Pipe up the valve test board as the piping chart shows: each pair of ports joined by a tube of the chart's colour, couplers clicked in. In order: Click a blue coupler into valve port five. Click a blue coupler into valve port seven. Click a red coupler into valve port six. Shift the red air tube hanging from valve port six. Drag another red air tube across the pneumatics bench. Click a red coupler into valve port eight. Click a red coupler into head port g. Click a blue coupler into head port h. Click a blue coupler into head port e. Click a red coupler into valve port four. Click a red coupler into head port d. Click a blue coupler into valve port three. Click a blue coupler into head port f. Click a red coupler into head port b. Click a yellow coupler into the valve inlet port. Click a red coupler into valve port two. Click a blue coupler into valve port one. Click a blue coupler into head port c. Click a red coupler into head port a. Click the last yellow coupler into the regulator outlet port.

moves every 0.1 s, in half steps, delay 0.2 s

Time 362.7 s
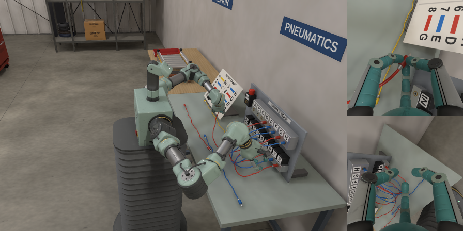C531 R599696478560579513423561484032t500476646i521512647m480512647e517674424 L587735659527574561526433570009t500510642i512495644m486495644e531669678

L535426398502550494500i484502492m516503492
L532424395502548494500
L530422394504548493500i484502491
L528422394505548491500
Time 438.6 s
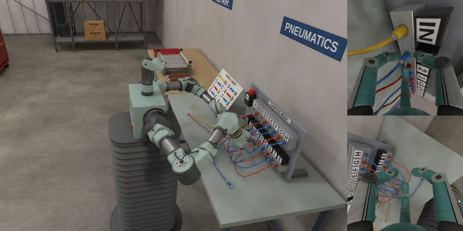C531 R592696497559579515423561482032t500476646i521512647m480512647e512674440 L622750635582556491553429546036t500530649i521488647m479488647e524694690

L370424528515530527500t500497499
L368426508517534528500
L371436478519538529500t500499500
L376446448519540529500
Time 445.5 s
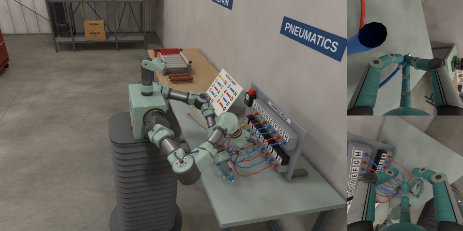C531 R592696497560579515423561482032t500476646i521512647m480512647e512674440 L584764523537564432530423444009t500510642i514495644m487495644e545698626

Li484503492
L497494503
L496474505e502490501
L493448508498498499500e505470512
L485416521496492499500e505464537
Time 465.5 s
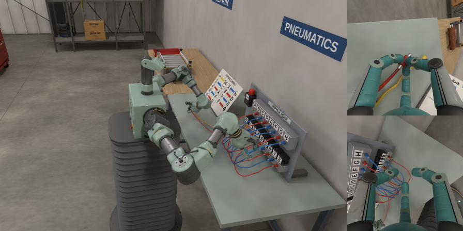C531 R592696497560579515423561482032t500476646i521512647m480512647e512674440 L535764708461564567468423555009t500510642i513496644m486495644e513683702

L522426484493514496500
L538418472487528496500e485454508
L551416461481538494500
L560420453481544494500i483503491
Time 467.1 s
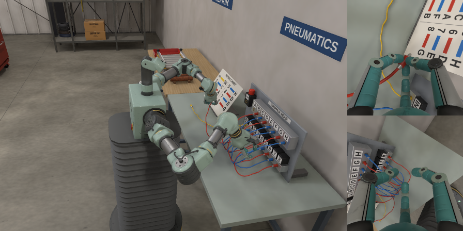C531 R592696497560579515423561482032t500476646i521512647m480512647e512674440 L575725671524579556524439575009t500510642i513495644m487494644e518667694

L560446403502550492500
L559446403504550493500t500499500m517504491
L553446399505550491500e539514455
L552446397505550491500
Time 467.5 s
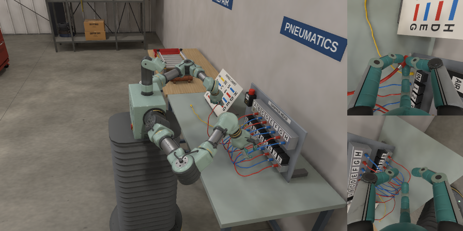C531 R592696497560579515423561482032t500476646i521512647m480512647e512674440 L586717655541577548541437566009t500510642i513495644m487494644e524667688

L550446396507548490500
L551450399510548488500
L556460406512548489500
L563472417512548487500
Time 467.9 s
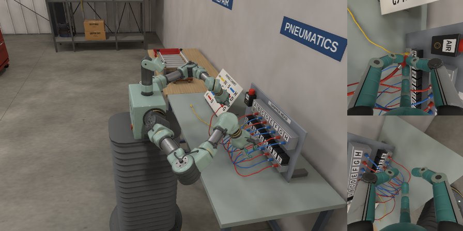C531 R592696497560579515423561482032t500476646i521512647m480512647e512674440 L594710641555574540552433553009t500510642i513495644m487494644e530668680

L569490437512548487500
L569506458515548486500
L567518480515546486500
L565524492517544486500i481501490
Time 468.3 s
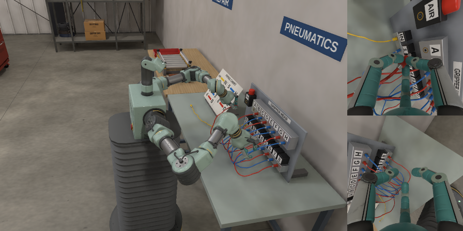C531 R592696497560579515423561482032t500476646i521512647m480512647e512674440 L605707628568568529559426533009t500510642i513495644m487494644e535676675

L571526507512534489500
L578526513509522492500
L570522517m517505490
L557514513
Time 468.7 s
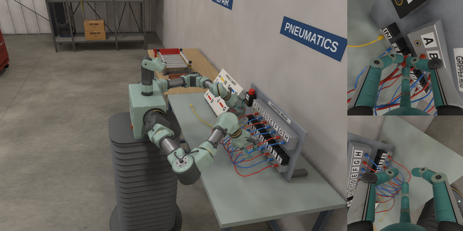C531 R592696497560579515423561482032t500476646i521512647m480512647e512674440 L617711628576562519560421516009t500510642i512495644m487494644e535686676

L533506510
L515502507
Lm518504490
hold
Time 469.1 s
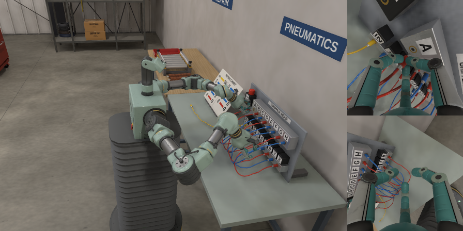C531 R592696497559579515423561482032t500476646i521512647m480512647e512674440 L624714629577561518559421514009t500510642i512495644m486494644e536688674

hold
hold
Lt501500500
hold
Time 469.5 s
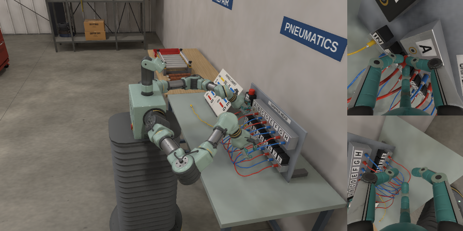C531 R592696497560579515423561482032t500476646i521512647m480512647e512674440 L624714629577561518559421514009t500510642i512495644m486494644e536688674

hold
hold
hold
hold
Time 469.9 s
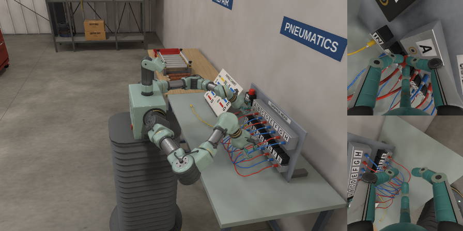C531 R592696497560579515423561482032t500476646i521512647m480512647e512674440 L624714629577561518559421514009t500510642i512495644m486494644e536688674

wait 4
L504496501m519505489
L511496503i481501490
L517496505
L517498505
L513498504
L509498505
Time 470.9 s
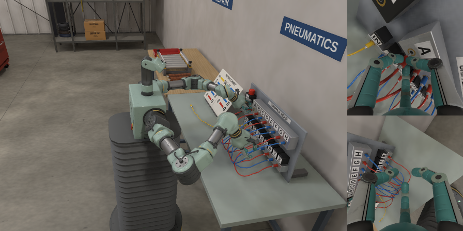C531 R592696497560579515423561482032t500476646i521512647m480512647e512674440 L627714630577561518559421514009t500510642i512495644m486494644e536688673

L507496504
L505496504
Lt500501500i482500491
hold
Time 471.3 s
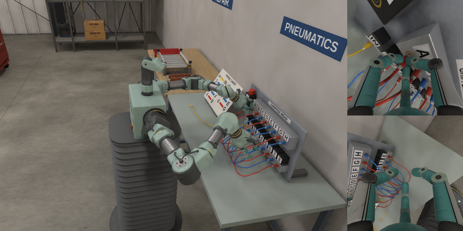C531 R592696497560579515423561482032t500476646i521512647m480512647e512674440 L629714630577561518559421514009t500510642i512495644m486494644e536688672

Lt500501501
hold
hold
Lt500499500
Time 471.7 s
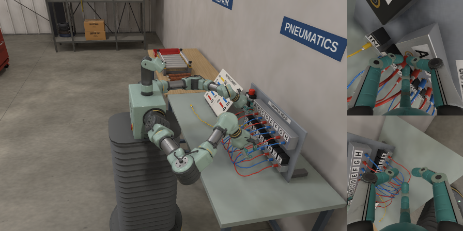C531 R592696497560579515423561482032t500476646i521512647m480512647e512674440 L629714630577561518559421514010t500511643i512494644m487494644e537688672

L501498502t500494497i476505486m524507485
L505498504t500493496i475506484m525508483
L511498505
L513498506t500496498m525508483
L515498507
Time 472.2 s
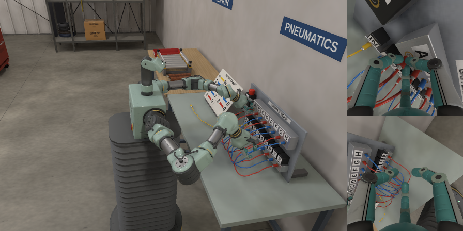C531 R592696497560579515423561482032t500476646i521512647m480512647e512674440 L629714630577561518559421514008t500508642i512494643m487494644e537688671

L517498507i476505486
L519498508
L522498509i476506486m525508483
L520500508t500498499
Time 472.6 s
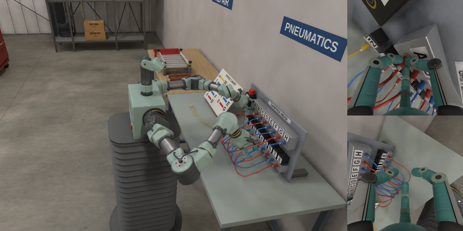C531 R592696497560579515423561482032t500476646i521512647m480512647e512674440 L631713631577561518559421514008t500507641i512493643m487494643e537688670

hold
L509500505t500493496i479512487m519510489
L505500504
L499502502t500494496m519509488
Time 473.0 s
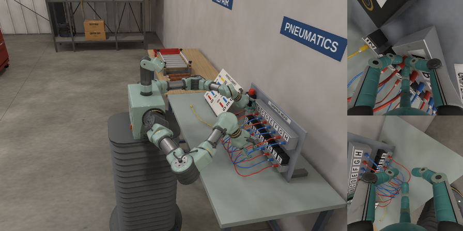C531 R592696497560579515423561482032t500476646i521512647m480512647e512674440 L632713631577561518560421514007t500506641i512493643m488495643e538688669

L492502500i479507488m520507488
L486502498t500496498
L484502497i479506488m521506488
L484502497i479505487
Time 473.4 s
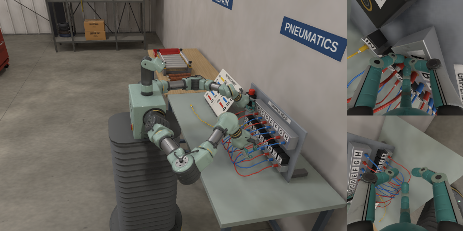C531 R593696497559579515423561482032t500476646i521512647m480512647e512674440 L632713631577561518559420514004t500505640i512497643m487498643e537688670

Lt500495496i478504487
Lt500494496i478503487m521504487
L488500498i480507487m519505488
hold
hold
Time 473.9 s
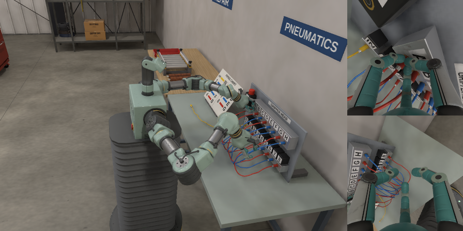C531 R593696497559579515423561482032t500476646i521512647m480512647e512674440 L632713631578560518559420514005t500506640i512499643m488499643e537688671

L494498500t500495497i482506488m517506489
L496496501t500503501i492501495m509499496
Lt500513505i504494502m497492502
L494496500t500516506i510491504m492488504
Lt500513505i511490504m490490504
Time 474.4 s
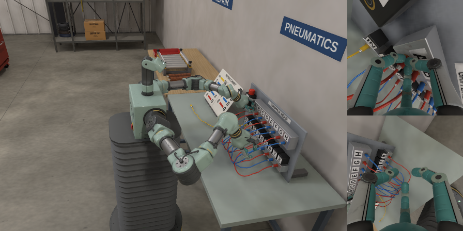C531 R592696497560579515423561482032t500476646i521512647m480512647e512674440 L631713631578561518559420514008t500511642i512499643m488499643e537688671

L493498502t500511504i508490503m493492503
L489494501t500511504i502495501m498497501
L484488499t500512503i499498500m500499500
L468472497t500512503
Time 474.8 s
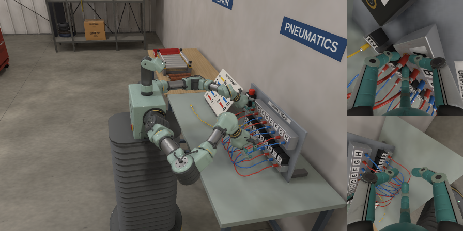C531 R592696497560579515423561482032t500476646i521512647m480512647e512674440 L630713630577561518559421514029t500518645i522488647m479488647e537688671

L451458496500498500500
L423450506500490500500i499501500
L399454522500482500500t500497500
L390476553500472500500t500494499
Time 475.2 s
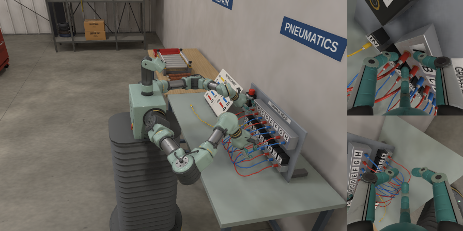C531 R592696497559579515423561482032t500476646i521512647m480512647e512674440 L626710630577561518559421514036t500530648i521487647m479488647e536685674

L392504580499466502500
L403530600499460502500
L410544611499456502500
L416552613499454502500
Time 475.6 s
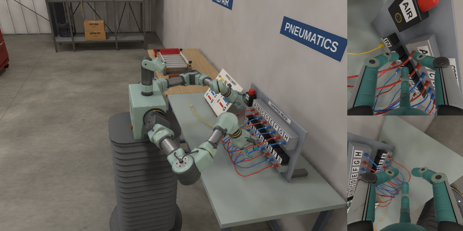C531 R592696497560579515423561482032t500476646i521512647m480512647e512674440 L610707637574561529556421522032t500525647i520488647m479488647e530681682

L418554613499452502500
L420556614499450502500e461510547
L420554612499448502500
L422554612499446502500
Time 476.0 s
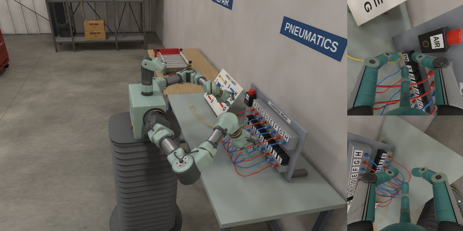C531 R592696497559579515423561482032t500476646i521512647m480512647e512674440 L597715655565561545550421536032t500524647i520488647m479488647e524682691

L423554610499446502500
L423552609499448502500
L424552607498448501500
L426552607498448499500
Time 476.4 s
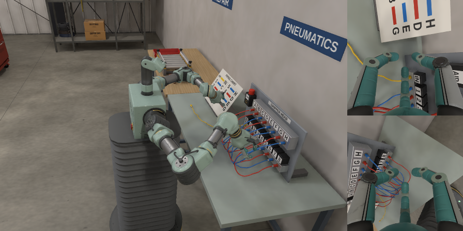C531 R592696497560579515423561482032t500476646i521512647m480512647e512674440 L583725675547562563537422550032t500524647i520488647m479488647e518682697

L425552609498446499500
L425552611500448500500
L422552612499448502500
L422554614499450502500e450526535
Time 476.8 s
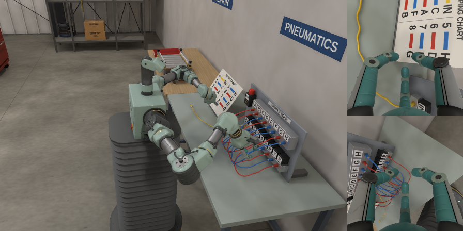C531 R592696497560579515423561482032t500476646i521512647m480512647e512674440 L571733692528563573521422559032t500524647i520488647m479488647e511681703

L420556614498450501500
L422556614498454499500
L422556614498456499500
L424560613500460500500
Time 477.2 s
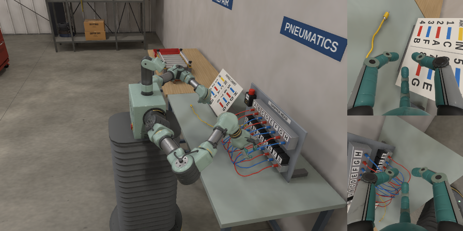C531 R592696497560579515423561482032t500476646i521512647m480512647e512674440 L559742710507563577505423563032t500524647i520488647m479488647e503685709

L427566610500462500500
L440572595500470500500
L454574576500478500500
L472566552
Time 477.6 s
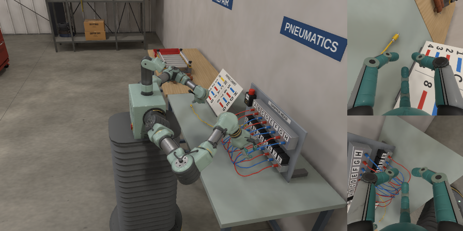C531 R592696497560579515423561482032t500476646i521512647m480512647e512674440 L548751726492564577493423563032t500524647i520488647m479488647e494691713

L484552533500494500500
L491532516
hold
hold
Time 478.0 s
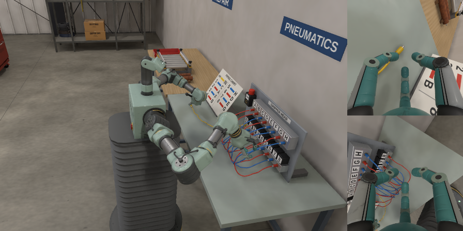C531 R592696497560579515423561482032t500476646i521512647m480512647e512674440 L543762735486563576488423562032t500524647i520488647m479488647e492696714

hold
L498498499
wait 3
L499498498
hold
hold
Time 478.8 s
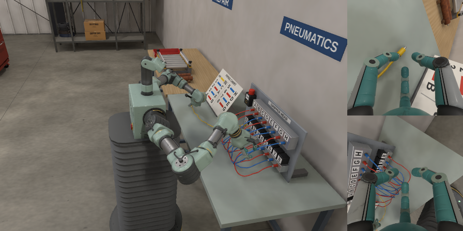C531 R592696497560579515423561482032t500476646i521512647m480512647e512674440 L543763735486564576488423562032t500524647i520488647m479488647e492697714

hold
L495506515
L491516531
L488528547500498500500
L487536550
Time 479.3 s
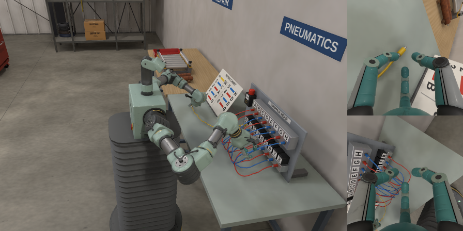C531 R592696497560579515423561482032t500476646i521512647m480512647e512674440 L543764735486564576488423562032t500524647i520488647m479488647e491697714

L490536541
L491534529t500498499i499501499m501501499
L496528513t500495498i494503498m506504498
L498520506t500496500i497502500m503502500
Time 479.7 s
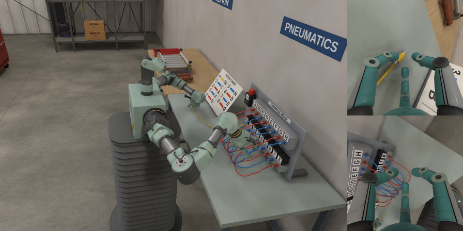C531 R592696497560579515423561482032t500476646i521512647m480512647e512674440 L542769743485564576488423562032t500524647i520488647m479488647e490700714

L498516501t500498499i497501499m502502499
L498510501t500493498i492505496m508505496
L498508499t500499500i498501500m502501500
L498502499t500495498i493504497m507504497
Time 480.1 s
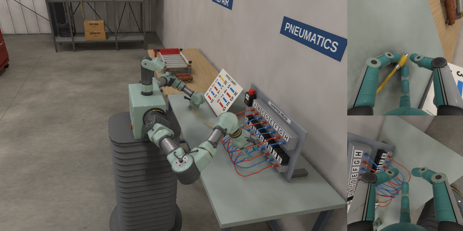C531 R592696497560579515423561482032t500476646i521512647m480512647e512674440 L542773744485563576488423562022t500520646i516491646m483491646e490702713

Lt500492496i487507493m513506493
Lt500493497i489505495m511505495
Lt500494497i487505493m513505493
Lt500495498i486505492m514505492
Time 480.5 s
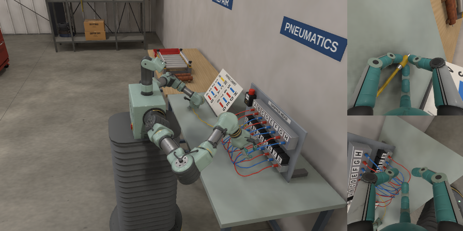C531 R592696497560579515423561482032t500476646i521512647m480512647e512674440 L542774744485564576488423562011t500512642i513495644m486495644e490702713

L498488499t500496498i485505492m515505492
L498480499
L498466499
L498456499
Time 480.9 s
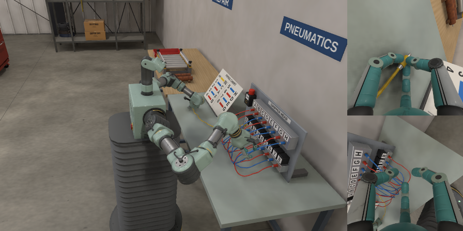C531 R592696497560579515423561482032t500476646i521512647m480512647e512674440 L542773744485564576488423562009t500510642i513496644m487496644e490702713

L498448499
L496450499i485504492m515504492
L498462499
hold
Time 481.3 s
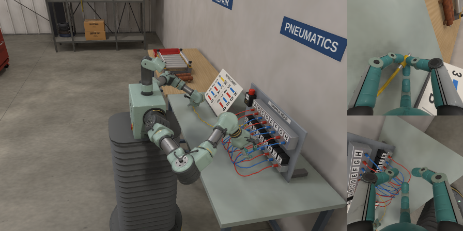C531 R592696497560579515423561482032t500476646i521512647m480512647e512674440 L542767744485564576488423562009t500510642i513496644m487496644e488698715

L498490501
hold
Lm515503492
hold
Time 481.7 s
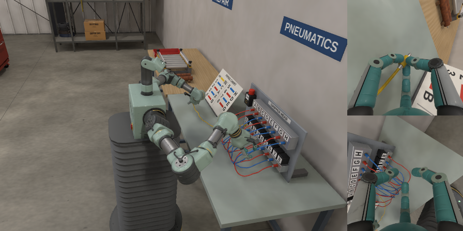C531 R592696497560579515423561482032t500476646i521512647m480512647e512674440 L542764744485564576488423562009t500510642i513496644m487496644e488697715

hold
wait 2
Li485503492
Lm516503492
hold
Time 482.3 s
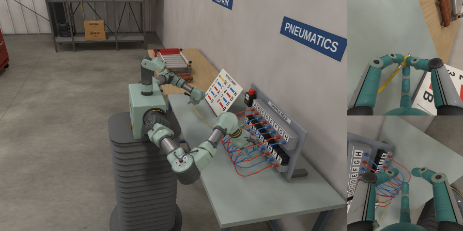C531 R592696497560579515423561482032t500476646i521512647m480512647e512674440 L542764744485564576488423562009t500510642i513496644m487496644e488697715

L499488498i484503492
L500466492t500498499
L509442478500504500500
L521424450500514500500
L534416421500524500500
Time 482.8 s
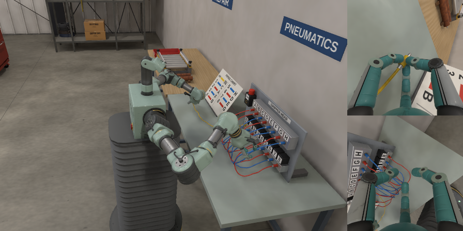C531 R592696497560579515423561482032t500476646i521512647m480512647e512674440 L542761743485564576488423562009t500510642i513495644m487495644e487696716

L545414399500532500500
L551418388502538501500
L551422386502542501500
L551424386502546499500m516502492
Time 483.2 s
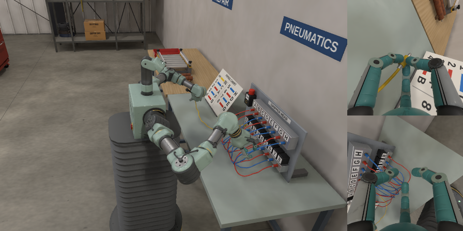C531 R592696497560579514423561482032t500476646i521512647m480512647e512674440 L548749731495564577495423564009t500510642i513495644m487495644e490690715

L549426385502550499500
L548428389502550499500
L547430391502550501500
L546432395500550500500
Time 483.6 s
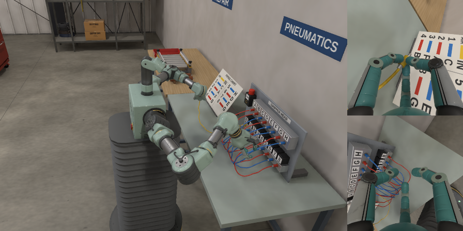C531 R592696497560579515423561482032t500476646i521512647m480512647e512674440 L557737713515563577511422562009t500510642i513495644m487495644e496685713

L546432395500552500500
L544434396500552500500m516503492
L545432399502552499500i483503491
L545434399502550499500
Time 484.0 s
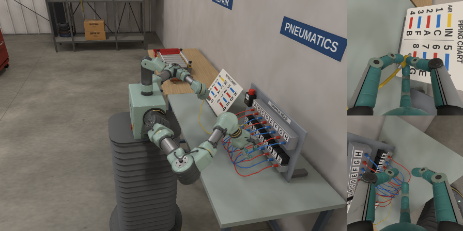C531 R592696497560579515423561482032t500476646i521512647m480512647e512674440 L565727696535562570528422556009t500510642i513495644m487495644e501681710

L545432399501550498500
L546432397501552498500
L546430397501552498500
L551432394501552498500m517503492
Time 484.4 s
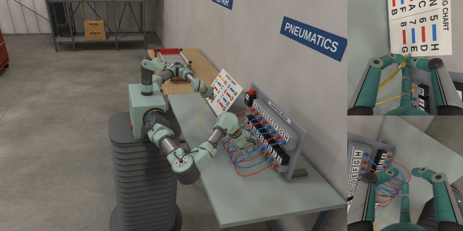C531 R592696497560579515423561482032t500476646i521512647m480512647e512674440 L573717680553561558541421545009t500510642i513495644m487495644e507677706

L561434395501550498500i483502491
L574446401501550498500
L594470418501548498500t500499500m517503491
L609498443501544498500
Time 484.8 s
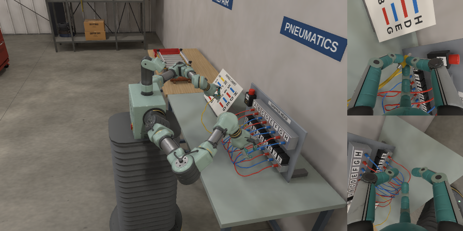C531 R592696497560579515423561482032t500476646i521512647m480512647e512674440 L582706663568561542552421532009t500510642i513495644m487495644e513676701

L619530479501540498500
L619548507499534498500
L612550523499524498500
L596540527
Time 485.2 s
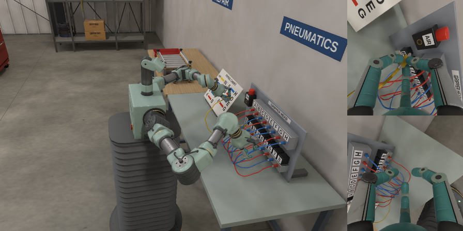C531 R592696497560579515423561482032t500476646i521512647m480512647e512674440 L600706653575561525558421519009t500510642i513495644m487495644e518686697

L575526523
L552516514501502498500
L528508511
hold
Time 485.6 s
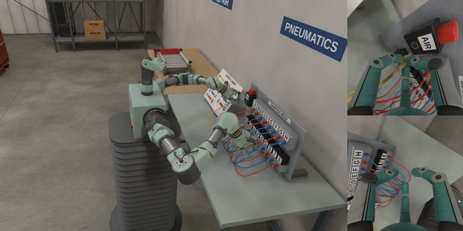C531 R592696497560579515423561482032t500476646i521512647m480512647e512674440 L615713656577561518559421514009t500510642i513495644m487494644e521691694

hold
hold
Li482502491m518504490
L498498501
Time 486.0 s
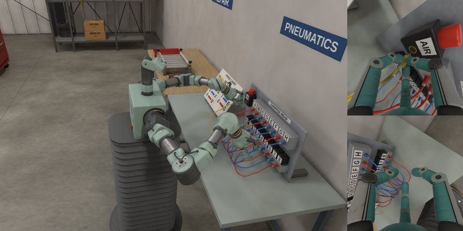C531 R592696497560579515423561482032t500476646i521512647m480512647e512674440 L618714657578560519559420514009t500510642i513495644m487494644e521692693

hold
hold
hold
hold
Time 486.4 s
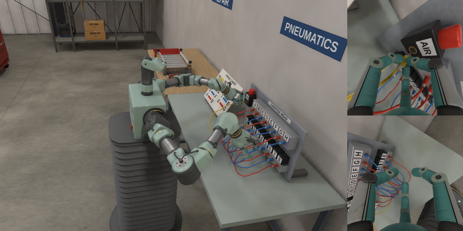C531 R592696497560579515423561482032t500476646i521512647m480512647e512674440 L618714657578560519559420514009t500510642i513495644m487494644e521692693

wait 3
L503496503501500498500
L511496505501498496500
L515496507
L515496507i482501491
L513496506t500499500
L511496505t500500501
